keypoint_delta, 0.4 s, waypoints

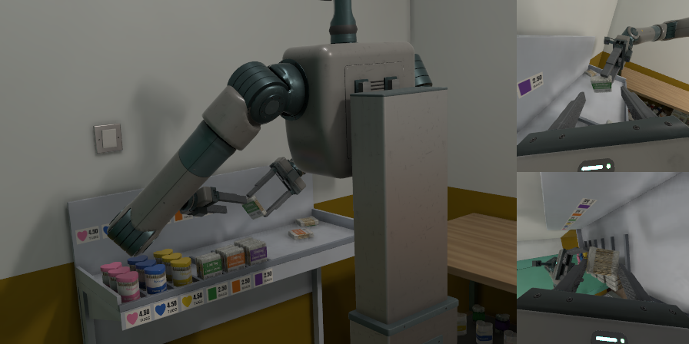R -25 470 1915, -73 54 -42, 56 82 8, 74. L -106 453 1851, 70 28 65, 70 -43 -57, 86. Base. Camera 630, -1 19 98, 100 5 0

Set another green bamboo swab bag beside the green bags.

R506503495505500490479496528 L533420543475615453461573459 B500500500
